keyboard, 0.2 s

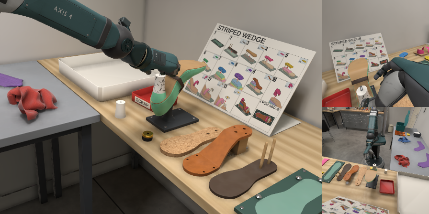R 27 327 903, -1 66 75, 100 0 1, 36, tips 15 11 124, 15 82 126, 6 43 74. Camera 1326, 3 44 90, 100 -8 0

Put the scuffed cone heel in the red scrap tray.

> d1 f5 w6
